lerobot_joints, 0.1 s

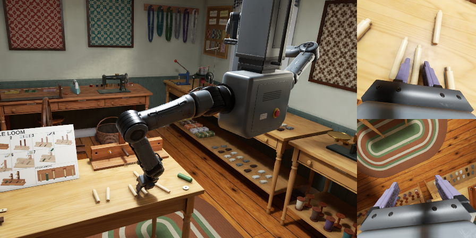R joints 7 123 -5 111 -70 31 -131, 383 -508 430, 14 5 -99, 91 -41 10, 94. L joints 50 80 -120 118 18 -35 -98, 330 380 20, 57 -3 -82, -5 -100 0, 34. Torso joints 739. Base. Camera -722 1050 836, 72 -61 -33, -63 -78 6
{"right_j1.pos": 7.2, "right_j2.pos": 123.0, "right_j3.pos": -5.3, "right_j4.pos": 110.8, "right_j5.pos": -70.1, "right_j6.pos": 31.4, "right_j7.pos": -130.8, "right_grip.pos": 100, "left_j1.pos": 50.2, "left_j2.pos": 79.8, "left_j3.pos": -120.0, "left_j4.pos": 117.7, "left_j5.pos": 17.8, "left_j6.pos": -34.9, "left_j7.pos": -97.9, "left_grip.pos": 37, "t1.pos": 739.5, "forward.pos": 0.0, "left.pos": 0.0, "turn_left.pos": 0.0}

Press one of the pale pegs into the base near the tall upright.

{"right_j1.pos": 7.3, "right_j2.pos": 123.0, "right_j3.pos": -5.3, "right_j4.pos": 110.7, "right_j5.pos": -70.1, "right_j6.pos": 31.4, "right_j7.pos": -130.8, "right_grip.pos": 100, "left_j1.pos": 50.3, "left_j2.pos": 79.8, "left_j3.pos": -120.1, "left_j4.pos": 117.7, "left_j5.pos": 17.7, "left_j6.pos": -34.9, "left_j7.pos": -97.8, "left_grip.pos": 37, "t1.pos": 739.4, "forward.pos": 0.0, "left.pos": 0.0, "turn_left.pos": 0.0}
